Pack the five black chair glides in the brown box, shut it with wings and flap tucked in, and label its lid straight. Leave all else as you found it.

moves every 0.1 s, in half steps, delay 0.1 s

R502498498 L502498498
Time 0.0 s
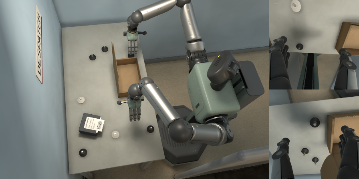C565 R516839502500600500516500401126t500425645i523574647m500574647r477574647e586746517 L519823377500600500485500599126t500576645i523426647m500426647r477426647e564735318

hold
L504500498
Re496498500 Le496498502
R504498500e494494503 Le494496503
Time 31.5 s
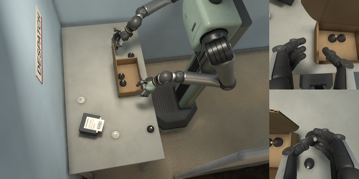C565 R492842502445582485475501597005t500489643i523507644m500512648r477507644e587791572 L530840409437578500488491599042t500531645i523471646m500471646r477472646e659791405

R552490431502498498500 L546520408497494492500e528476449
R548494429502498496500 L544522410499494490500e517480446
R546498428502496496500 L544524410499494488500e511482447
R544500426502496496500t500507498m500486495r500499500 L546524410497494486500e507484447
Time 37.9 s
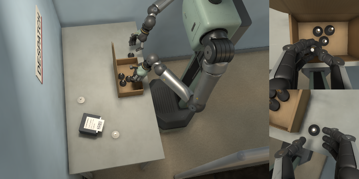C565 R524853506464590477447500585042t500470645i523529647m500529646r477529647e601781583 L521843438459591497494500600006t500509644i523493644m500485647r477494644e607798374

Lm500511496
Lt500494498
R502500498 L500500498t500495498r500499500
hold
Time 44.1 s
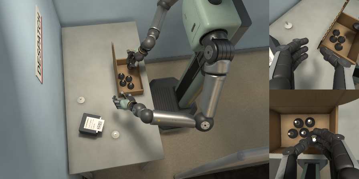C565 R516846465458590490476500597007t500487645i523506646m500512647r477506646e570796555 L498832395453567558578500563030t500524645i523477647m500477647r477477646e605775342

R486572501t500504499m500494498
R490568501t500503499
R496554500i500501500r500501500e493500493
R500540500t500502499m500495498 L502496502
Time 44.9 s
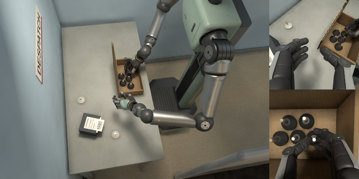C565 R513866465458590490477500597008t500486645i523507646m500512648r477507646e570797553 L498832395453567558577500563030t500524645i523477647m500477647r477477646e605774342

Rm500501500r500501500
Rt500498500i500502500m500501500r500502500
R502496504t500496500i500504500m500503500r500504500
R502478504t500493499i500509500m500506499r500509500
R502458502t500493500i500511501m500507499r500511501
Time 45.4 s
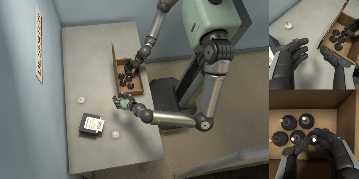C565 R513866465458590490476500597012t500485645i523508646m500514648r477508646e570797553 L498832395453567558578500563030t500524645i523477647m500477647r477477646e605774342

R502452502500498500500t500495500m500505499
R500452504500492502500t500501500i500503501m500500499r500503501
R499446514496482504500t500498500i500504500m500502500r500504500
R496438526493474507500t500496500i500505500m500503500r500505500e554496537
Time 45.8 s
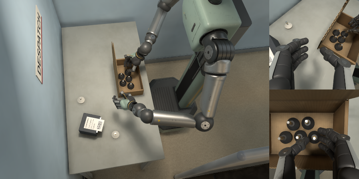C565 R512856465457590488472500596022t500480645i523518647m500519646r477518647e573797556 L498832395453567558578500563030t500524645i523477647m500477647r477477646e605774342

R492438545489470511500e580498539
R483444560487468513500e595500530 L502498504
R477456576487468511500e575492529
R470464589487468511500m500501500e533472551
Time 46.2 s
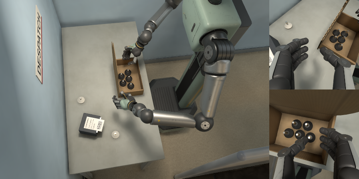C565 R510843475455584471451504587029t500476645i523522647m500522647r477523647e590795564 L498832396453567558578500563030t500524645i523477647m500477647r477477646e605774342

R462474596487466511500
R456480592487466509500
R449486583487466509500
R446488567487466509500
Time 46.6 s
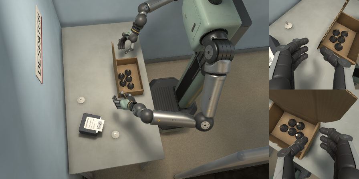C565 R501837494459577452430507571030t500475645i523523647m500523647r477523647e588785580 L498832396453567558578500563030t500524645i523477647m500477647r477477646e605774342

R446490543489466511500
R444490521493466511500
R444486499495466510500
R448482483495468512500
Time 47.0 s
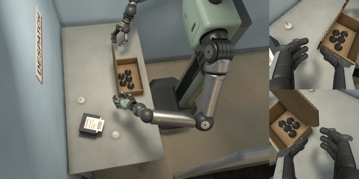C565 R489835502467571437414505551030t500475645i523523647m500523647r477523647e575781582 L498832396453567557577500563030t500524645i523477647m500477647r477477646e605774342

R460484479497476510500
R476486484497484508500
R489490491
hold
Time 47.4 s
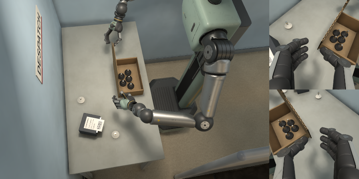C565 R481832498474567430407500536030t500475645i523523647m500523647r477523647e567780579 L497832396453567558578500563030t500524645i523477647m500477647r477477646e605774342

hold
hold
R502500500
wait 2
R502500500
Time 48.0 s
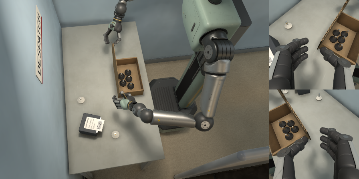C565 R481832498473567430407500536030t500475645i523523647m500523647r477523647e567780579 L498832396453567558578500563030t500524645i523477647m500477647r477477646e605774342

hold
R502498500
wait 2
R507502483t500504500i500497500m500496500r500496500 L499502516t500496500i500503500m500504500r500503500
R511506467t500506500i500495500m500495500r500495500 L497506534t500494500i500505500m500505500r500504500
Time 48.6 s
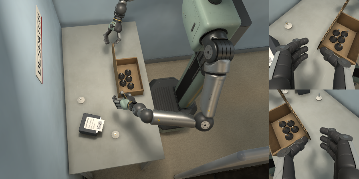C565 R481832498473567430407500536030t500475645i523523647m500523647r477523647e567781578 L498832396453567557577500563030t500524645i523477647m500477647r477477646e605775343

R514508459m500495500r500495500 L496508545m500505500r500504500
R513506461502502500500t500502500i500499500m500499500r500499500 L496508545500498502500i500504500m500504500r500504500
R513504469502512500500t500506498i500497499m500497499r500497499 L499506536500488502500t500495498i500502499m500503499
R510502481500526502500t500502500i500499500m500499500r500499500 L502504526500476500500t500499500i500501500m500501500r500501500
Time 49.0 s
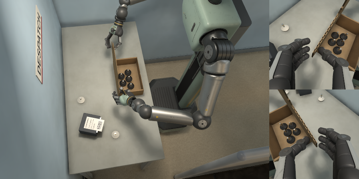C565 R483834490473567431407500536021t500480645i523519647m500519647r477518647e567784575 L496834404453567557577500564020t500519645i523482647m500482647r477481646e603778346

R515500491500538502500t500504499m500498500r500498500 L509500515500464500500i500501500m500501500r500501500
R518498496500546500500t500507497i500497499m500496499r500496499 L513498509500456500500
R518496500500548500500 L517498507500452500500
R516498499500550500500t500505498m500498499 L517500507500450500500r500502500
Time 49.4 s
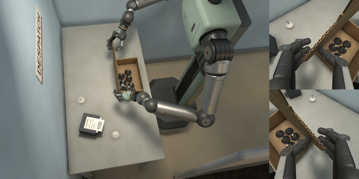C565 R485835487454567442422500563014t500484644i523517646m500516646r477519647e583790572 L497834407438567542556500583017t500518645i523483646m500483647r477481647e615784352

R514498497500550500500m500499500 L515500507498450500500r500503500e550530546
R516498497498552502500t500502500r500495499 L515500509498448500500t500502500i500498500m500498500r500502499e545534556
R516498495500550502500t500501500r500498499e562526448 L515500511498450500500r500503499e538538565
R516496495500548500500t500500499i500501500m500501500r500499500e554530431 L515500511500452500500r500504498e534544585
